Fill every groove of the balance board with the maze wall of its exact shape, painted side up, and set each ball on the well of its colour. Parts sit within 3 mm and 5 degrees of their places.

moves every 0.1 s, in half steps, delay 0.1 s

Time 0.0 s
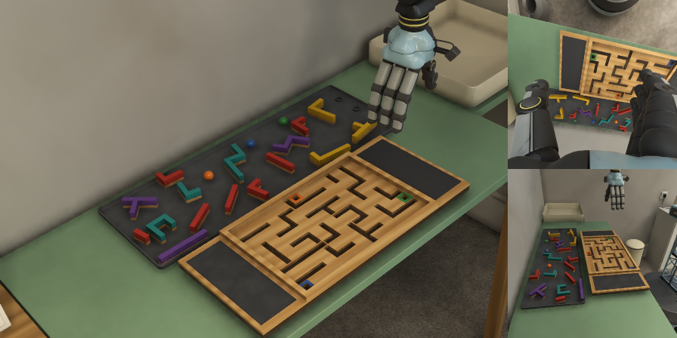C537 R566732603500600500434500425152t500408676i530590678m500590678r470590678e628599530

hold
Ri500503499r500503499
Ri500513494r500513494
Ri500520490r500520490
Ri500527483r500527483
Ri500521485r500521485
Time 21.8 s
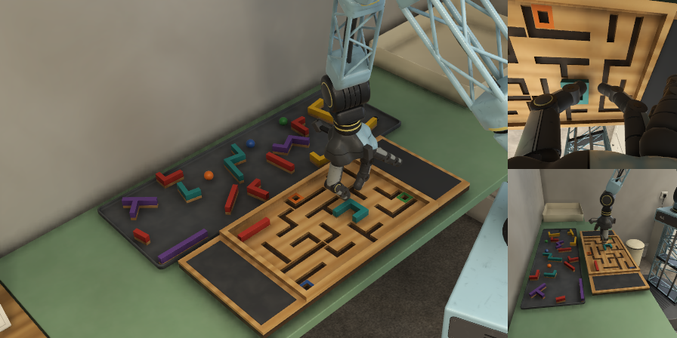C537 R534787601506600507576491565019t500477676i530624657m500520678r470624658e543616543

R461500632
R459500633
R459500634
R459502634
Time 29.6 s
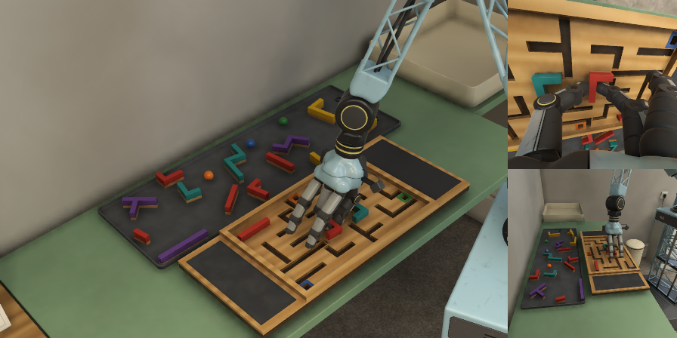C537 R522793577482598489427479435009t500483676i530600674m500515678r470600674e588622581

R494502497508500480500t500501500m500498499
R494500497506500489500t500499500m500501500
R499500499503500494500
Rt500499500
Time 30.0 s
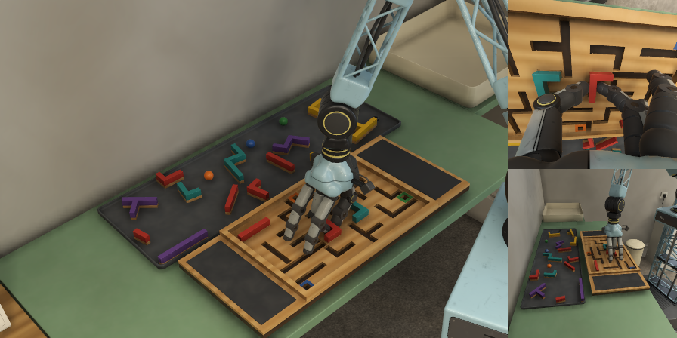C537 R522793577493600493425491435011t500482676i530600674m500517678r470600674e575620574

Rt500499500m500501500
Rt500497500m500502500
Rt500497500m500502500
hold
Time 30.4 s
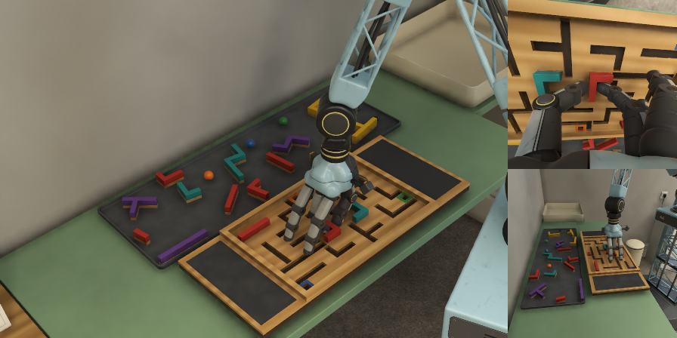C537 R522793576494600494425492435014t500481676i530600674m500518678r470600674e574619574

Rt500498500
Rt500498500
R500498500
R500486500
R497474503500502500500i500507496r500507496
R480470512500510500500i500515491r500515490
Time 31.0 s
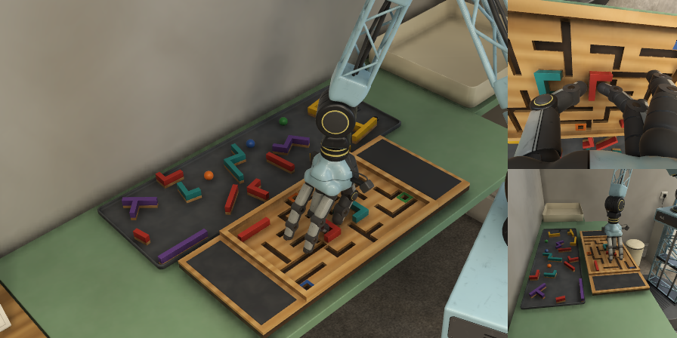C537 R521791577494600494425492435017t500478676i530600674m500519678r470601674e575619573

R461476526500518500500t500499500i500516490m500502500r500516489
R431486545500530500500i500514490r500515489
R412494559500540500500i500511492r500510492
R393500569500546500500t500499500i500508494r500507494e449536518
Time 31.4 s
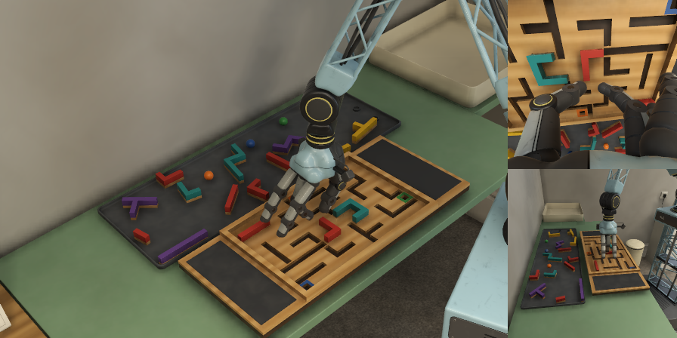C537 R511787583493600495415492448020t500477676i530618662m500521678r470619662e575618572

R386500574500550500500r500504497e442540516
R385500575501552501500r500503498e434542511
R384500574503552503500i500500499
R386504574504550501500
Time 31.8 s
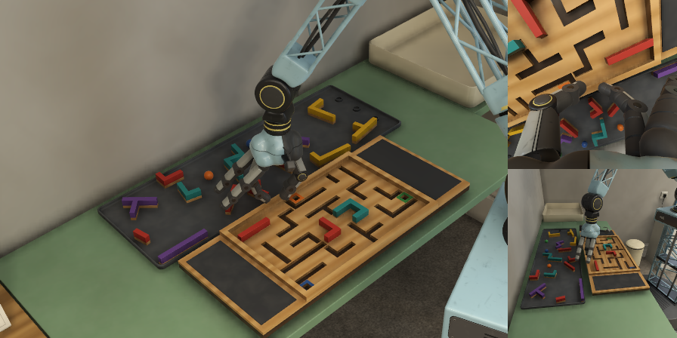C537 R488787599492600497402492482021t500477676i530624657m500521678r470625657e563626576

R394508572503548500500i500502498
R413520558501540501500i500503497
R437530542501530501500i500503497
R465530525503516503500i500505496
